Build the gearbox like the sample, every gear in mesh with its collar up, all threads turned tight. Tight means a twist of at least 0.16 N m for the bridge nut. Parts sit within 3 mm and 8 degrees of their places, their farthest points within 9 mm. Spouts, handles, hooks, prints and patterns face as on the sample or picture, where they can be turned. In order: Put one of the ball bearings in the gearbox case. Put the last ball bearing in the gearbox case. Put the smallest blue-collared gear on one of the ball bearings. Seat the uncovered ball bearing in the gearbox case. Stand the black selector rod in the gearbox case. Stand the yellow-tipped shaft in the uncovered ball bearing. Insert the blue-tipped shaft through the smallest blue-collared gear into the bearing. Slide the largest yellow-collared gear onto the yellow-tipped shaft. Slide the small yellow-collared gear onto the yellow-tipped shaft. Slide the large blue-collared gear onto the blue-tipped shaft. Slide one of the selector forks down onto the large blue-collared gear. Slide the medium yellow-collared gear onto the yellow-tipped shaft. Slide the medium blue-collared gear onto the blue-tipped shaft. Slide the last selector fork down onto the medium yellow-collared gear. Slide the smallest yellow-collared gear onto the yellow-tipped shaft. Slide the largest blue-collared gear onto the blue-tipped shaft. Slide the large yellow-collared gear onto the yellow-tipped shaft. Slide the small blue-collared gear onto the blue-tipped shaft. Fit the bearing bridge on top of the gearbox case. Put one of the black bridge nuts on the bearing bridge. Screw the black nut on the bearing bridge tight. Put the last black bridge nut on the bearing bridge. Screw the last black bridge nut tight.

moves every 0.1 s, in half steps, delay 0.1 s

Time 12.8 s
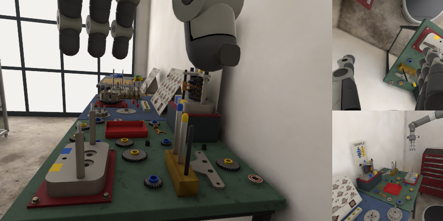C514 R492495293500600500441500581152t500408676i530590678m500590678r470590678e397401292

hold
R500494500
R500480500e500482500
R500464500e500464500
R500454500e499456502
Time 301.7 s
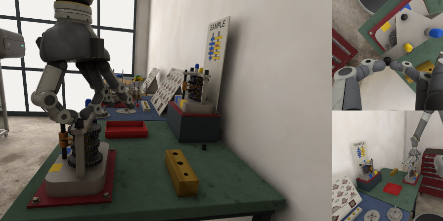C514 R460531342501600501548498587008t500483659i530619662m500514661r470624657e410378361

Rt500507495i500495504m500489493r500490508
R500500500500508500500t500508495i500494505m500488493
R500500500500546500500i500493505r500492506e510500519
R498500502502588500500i500494504m500488494r500492505
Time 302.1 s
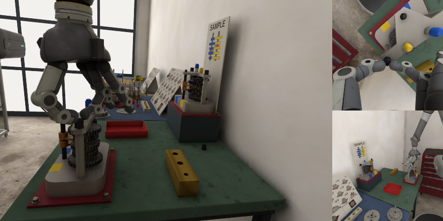C514 R460531342501600501555498584007t500483658i530614666m500514660r470615665e410379361

R498500502500606500500i500496503r500492505
R498500502500608500500r500492505
R498500502500608500500i500502499r500492505
R498500502500608500500r500492505
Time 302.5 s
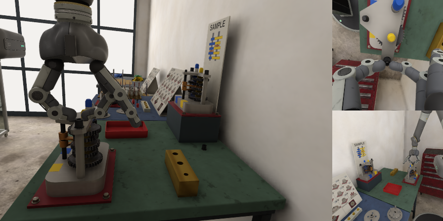C514 R460531342502600500598498519007t500483658i530608671m500514660r470606671e413378368

R498500502500610500500r500493504
R500500502500610500500t500506497m500491496r500497501
R500500502500608500500t500502499m500497499r500502499
R500500502500592500500t500499500m500501500r500504498
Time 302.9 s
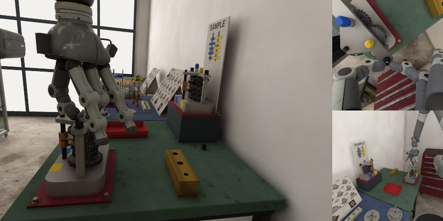C514 R460531342502600499579498439007t500483658i530608670m500514660r470599675e417379376

R500500502500512500500t500498500m500502500r500504498
R500500502500426500500t500497500m500503500
R498500500500390500500
R498500500500384500500i500502499r500503498
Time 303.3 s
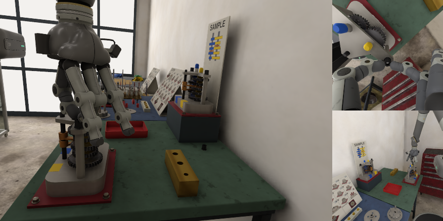C514 R460531342502600499585498448011t500481658i530608670m500516661r470603673e417379377

R500500500500384500500i500509493r500512492
R500500500500384500500i500508494r500515490
R500500498500384500500i500506495r500516489
R500500500500386500500t500505500i500513489m500495500r500512490
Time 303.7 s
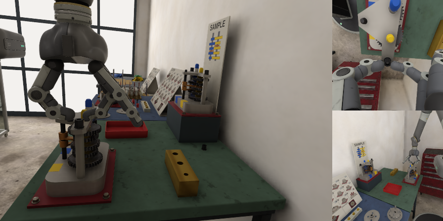C514 R460532342502600501594498535013t500481658i530612667m500517661r470615665e413378368

R500500500500386500500m500494500
R500500500500402500500t500505500
R500500500500484500500t500501499m500498499
R500500502500572500500t500503497i500504497m500494496r500498502
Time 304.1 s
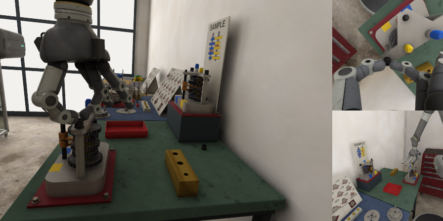C514 R460531342501600502546498589007t500483659i530620661m500514662r470624657e410379361

R500500502500612500500t500505496i500499501m500490493r500495504
R500500500500618500500t500507495i500495504m500488492r500492506
R500500498500616500500i500491507m500488493r500492506
R500500500500616500500i500491507r500492506
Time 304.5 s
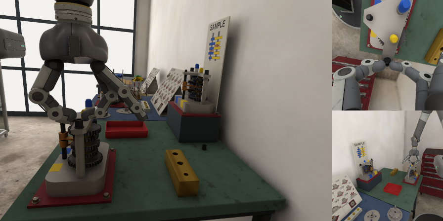C514 R460532342502600500596498527007t500483658i530618663m500513660r470618662e413378367

R498500500500616500500t500508496i500492506r500492505
R498500500500614500500t500506497i500495503m500490495r500495503
R498500500500614500500t500502499i500501499m500497498r500501499e522508545
R498500500500600500500t500499500i500505496m500501500r500506496
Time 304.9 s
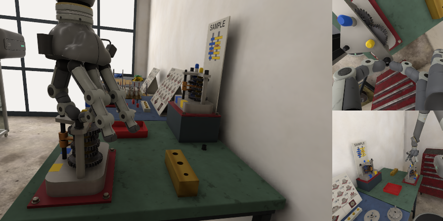C514 R460532342501600499581498441007t500483658i530608670m500514661r470610667e417379375

R498500500500516500500t500497500i500505496m500502500
R498500500500426500500t500496500i500505496m500503500
R498500500500388500500t500498500i500505496
R500500500500384500500t500499500i500505496
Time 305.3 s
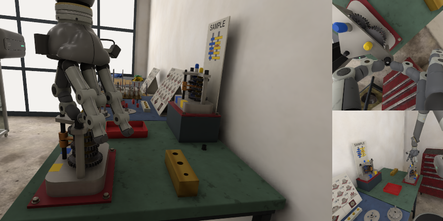C514 R460532342502600499585498448011t500481658i530607671m500516661r470616663e418379377

R502500502500384500500i500513490r500504497
R500498500500384500500i500511492r500505496
R500498498500386500500r500507495
R500500500500386500500t500505500i500512490m500495500r500506496
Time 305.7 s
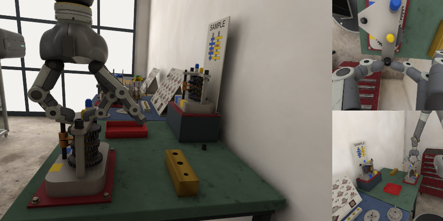C514 R460531342502600500594498535013t500480658i530614666m500517661r470619661e414378369

R500500502500386500500m500494500r500504497
R500500500500402500500t500505500
R500500500500484500500t500501499m500498499
R500502500502574500500t500503497i500501499m500494496r500500499
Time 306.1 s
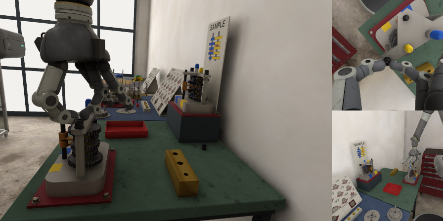C514 R460531342501600501546498589007t500483659i530622659m500514662r470622660e410379361

R500502502500610500500t500505496i500497502m500490493r500498502
R500500500500616500500t500507495i500493506m500488492r500495504
R498500500500616500500i500492506m500488493r500493505
R498500500500616500500t500508496i500494505r500493505
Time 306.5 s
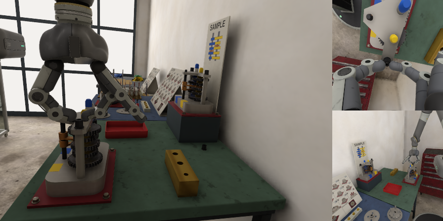C514 R460532342502600501596498527007t500483658i530615665m500513660r470617664e413378367

R498500500500616500500i500495504m500487493r500492505
R498500500500616500500t500506497m500490495
R498500500500614500500t500502499i500500499m500496498r500501500
R498500500500598500500t500499500i500503498m500500499r500505497
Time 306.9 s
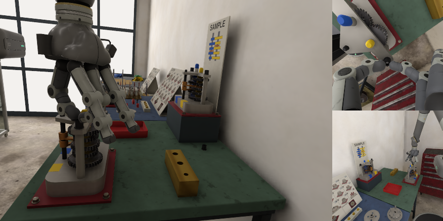C514 R460532342502600499581498441007t500483658i530609669m500514661r470608669e417379375

R498500500500516500500t500498500m500502500
R498500502500428500500t500496500m500503500
R500500500500390500500t500497500
R500500500500382500500
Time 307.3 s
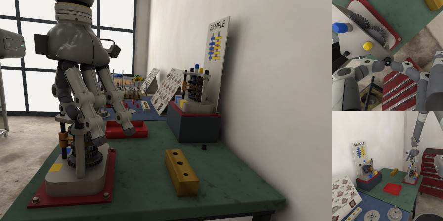C514 R460532342502600499585498448011t500481658i530613667m500516661r470613667e417379377

R500500500500384500500i500502499m500501500r500502499
R500498500500384500500t500501500i500506495r500506495
R500498500500386500500i500508493r500507494
R500500500500386500500t500505500i500511491m500495499r500509492
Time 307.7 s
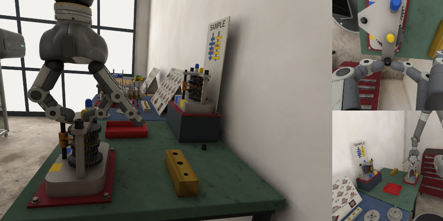C514 R460532342502600501594498535013t500480658i530614666m500517661r470615665e413378368

R500500500500384500500t500505499m500494499r500509492
R500500500500402500500t500505499
R500500500500486500500t500500499m500499499
R500500502500572500500t500502498i500500499m500495497r500504497
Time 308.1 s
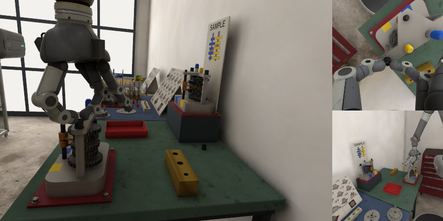C514 R460532342501600501546498589007t500483658i530623659m500514661r470620661e410379361

R500502502500610500500t500505497i500496503m500490494r500499500
R500500500500618500500t500507496i500492507m500488493r500495504
R500500500500616500500i500492506r500492506e519500543
R500500500500616500500t500507496i500494504m500488493r500492506
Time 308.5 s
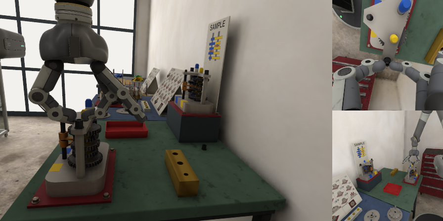C514 R460532342501600500596498527007t500483658i530615665m500514660r470618663e413378367

R500500500500616500500i500495504r500492506
R498500500500614500500t500505497i500497502m500491495r500495503
R498500500500614500500t500502499i500501500m500497498r500501499
R498500500500600500500t500499500i500503498m500501500r500505496
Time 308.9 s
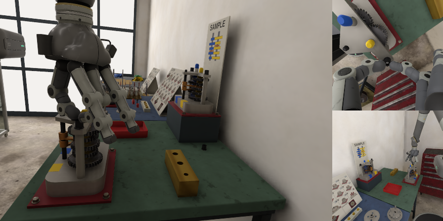C514 R460532342501600499581499441007t500483658i530610669m500514660r470609669e417379376

R498500500498520500500t500497500m500502500
R500500500498432500500m500502500
R500500500500396500500t500498500m500502500
R500498500500390500500i500503498r500503498
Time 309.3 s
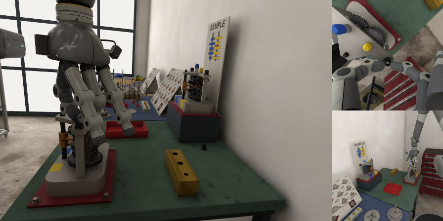C514 R460532342502600499584498445011t500481658i530613667m500516660r470615665e418380378

R500498500500392500500i500507494r500506495
R500500500500392500500r500507494
R500500500500392500500r500507495
R500500500500392500500t500504500i500509492m500495500r500505496
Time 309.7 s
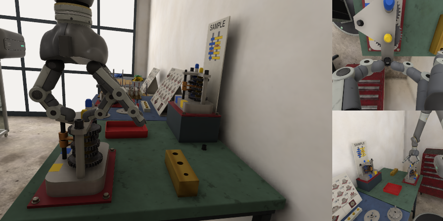C514 R460532342502600500596498526012t500481658i530616665m500517660r470620660e414378369

R500500500500392500500t500505500
R500500500500400500500t500505500m500495500r500501499
R502500500500440500500t500501499m500497498
Rt500503497i500502498m500493495r500496503
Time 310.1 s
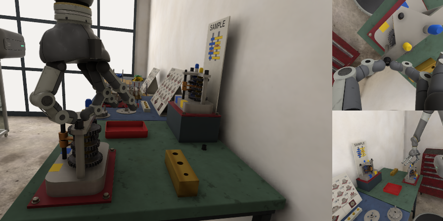C514 R460532342501600501551498586008t500483659i530620661m500514661r470624657e411379362

Rt500505496i500498502m500489493r500493506
Rt500507495i500494505m500489493r500492506
R500500500500508500500t500508496i500493506m500488494r500492506
R500500500500546500500i500492506r500492506
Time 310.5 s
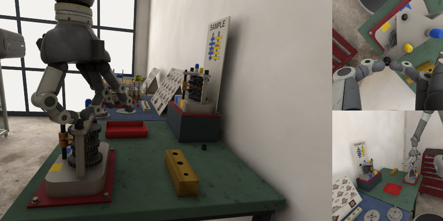C514 R460532342501600501549498587008t500482658i530617664m500514660r470617663e411379361

R500500500500588500500r500492505
R498500500500606500500t500508495i500495503r500492505
R498500500500608500500r500492505
R498500500500608500500i500497502r500492505
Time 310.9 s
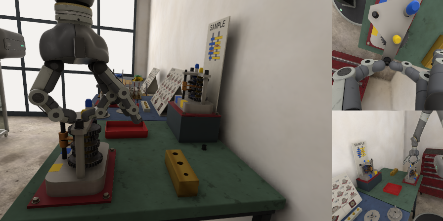C514 R460532342502600500592498538008t500483658i530609670m500514661r470608669e413378366

R498500500500608500500i500495503r500492504
R500500500500608500500i500494503m500487492r500491504
R500500500500608500500t500506496i500498501m500490494r500495503
R498500500500608500500t500502499i500503498m500497498r500502499
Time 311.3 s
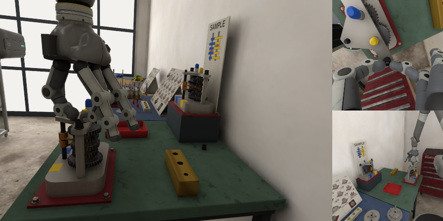C514 R460532342501600499590498457007t500483658i530603673m500514661r470598674e416379374

R498500500500592500500t500498501i500505497m500502501r500506498
R500500500500514500500t500497500m500502500
R500500500500432500500t500496500i500502499m500503500
R500500500500398500500t500498500
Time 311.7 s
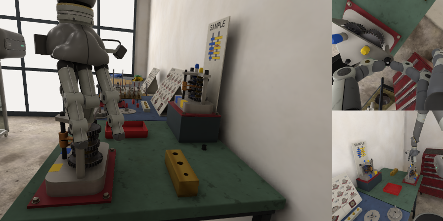C514 R460532342501600499571498429011t500482658i530607670m500516661r470603672e419380379

R500500500500392500500i500508494r500510493
R500500500500390500500i500512491m500500499r500513491
R500500500500392500500t500501500i500512491m500499499r500515490
R500500500500392500500i500510492r500513491
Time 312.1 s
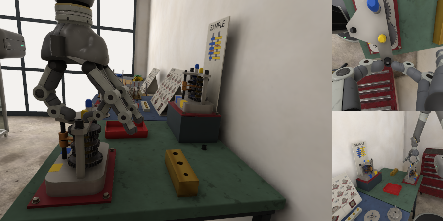C514 R460532342502600500600498506014t500480658i530616664m500518661r470613666e415379371

R500500500500392500500t500505500i500507494m500495500r500509492
R500500500502394500500t500505500m500495500
R500500500502402500500m500495500
R502500500500438500500t500500499m500499499
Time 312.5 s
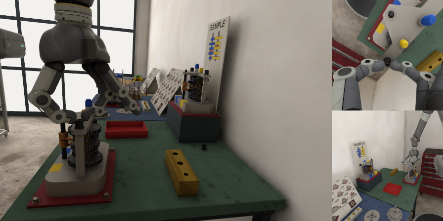C514 R460532342501600501563498577009t500483659i530624657m500515661r470620661e411379363

Rt500503497i500498501m500494496r500504497
Rt500505496i500493506m500490494r500501500
Rt500508495i500493506m500488493r500496503
Rt500510494i500492506m500485492r500492506
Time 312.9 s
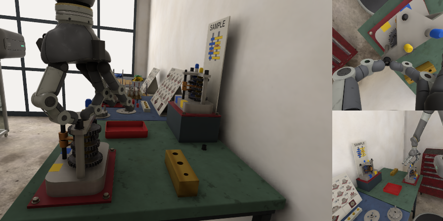C514 R460532342501600501548498588009t500482659i530621660m500514660r470621660e411379361

Rt500515490i500492506m500477485r500493505
R500500500500508500500t500519488i500492506m500472481r500496503
R498500500500544500500i500492505m500472480r500499501e508498519
R498500500500582500500i500492505m500471480
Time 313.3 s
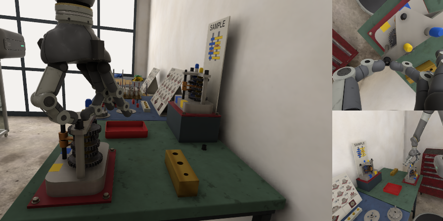C514 R460532342501600501555498584009t500482659i530612667m500515660r470608670e411379361

R500500500500598500500t500519487i500492505r500500499
R500500498500602500500i500492505r500499500
R500500498500602500500i500492505r500499500
R500500500500600500500i500494503r500494503
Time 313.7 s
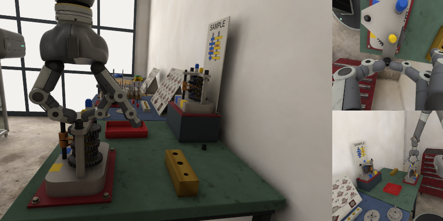C514 R460532342501600500597498524007t500483659i530602673m500514660r470607670e414379368

R498500500500602500500r500492504
R498500500500602500500
R500500500500602500500i500498501r500493503
R500500500500596500500i500497501m500470478r500494503
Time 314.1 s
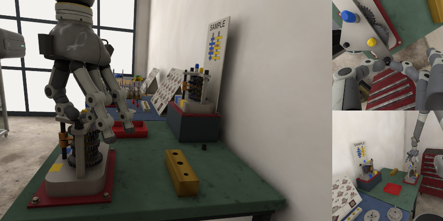C514 R460532342501600499586499449008t500483659i530597675m500515661r470600674e417379375

R500500500500558500500
R500500502500518500500
hold
hold
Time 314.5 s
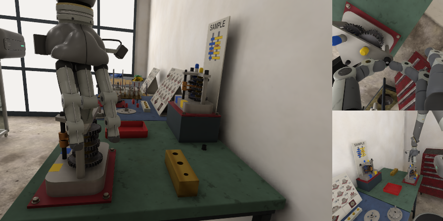C514 R460532342501600499562499421006t500484659i530594676m500513661r470595676e419380379

Rt500510494m500484491
R498498500t500500501m500499500
Rt500498500m500501500
Rt500497500m500503500
Rt500495500m500504500
Rt500495499i500509496m500505499r500509496
Rt500497499i500519490r500517491
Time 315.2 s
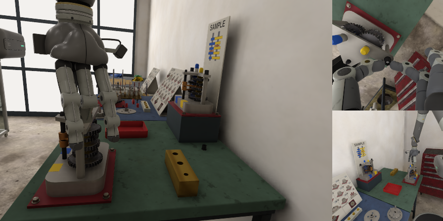C514 R460532342501600499562499422011t500481659i530594676m500516661r470595676e419380379

Rt500499499i500520488m500502499r500519489
R500500500498494500500t500502500i500516489m500499500r500515490
R500500502498458500500t500502500i500513490r500512491
R500500502500418500500i500510492r500510491
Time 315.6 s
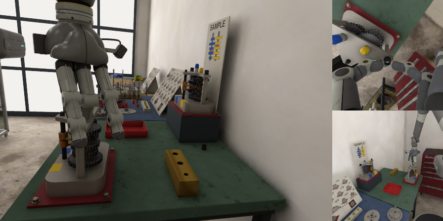C514 R460532342501600498564498423017t500479658i530614666m500519660r470613666e419380379

R500500498502400500500i500507494r500508493
R500500498500398500500
R500500500500400500500
R500500502500400500500
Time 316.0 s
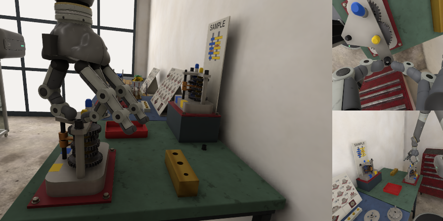C514 R460532342502600499598498483014t500480658i530624658m500517661r470624658e415379372

R500500500500400500500
R500500500500400500500t500504500m500495500
R502500500502400500500t500505500m500494500
R500500500500406500500
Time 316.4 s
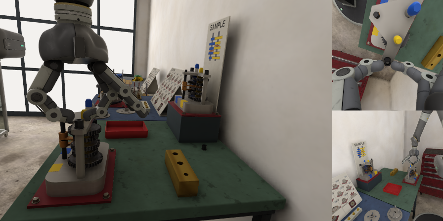C514 R460532342502600501582498557013t500481658i530624657m500517661r470624657e412378365

R500502500500444500500t500500499m500498499
R500502502500490500500t500506496i500497503m500488493r500497503
R500500502500542500500t500512492i500494505m500478486r500493506
R500500500500584500500t500518488i500493506m500472479
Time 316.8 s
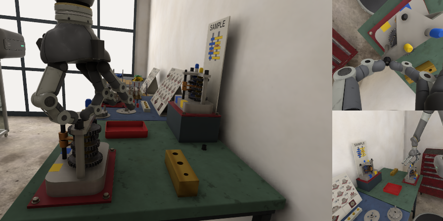C514 R460532342501600501550498587008t500482658i530624657m500514661r470624657e411379361

R500500500500600500500i500492506m500471479r500492506
R500500500500602500500t500520487i500492506m500470478r500492506
R500500498500602500500i500492506r500492506
R498500498500602500500i500492505m500470479r500492505
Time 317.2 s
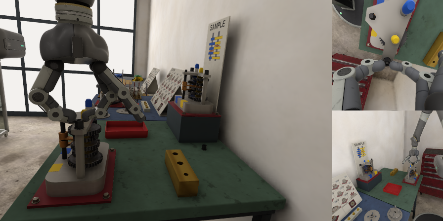C514 R460532343502600500594498534008t500482659i530615664m500514661r470615665e413378367

R498500500500602500500i500492505r500492505
R498500500500602500500i500492505r500492505
R498502500500602500500i500492505m500469477r500492505
R500502500500594500500i500492505r500492504
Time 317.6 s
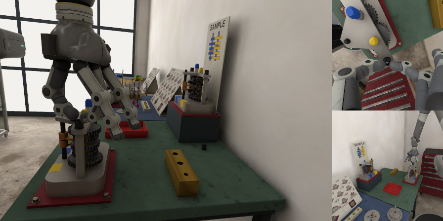C514 R460532342501600499590498457008t500483660i530606671m500514662r470606671e417379375

R500502502500558500500
hold
R498502502500502500500i500498501r500496501
hold
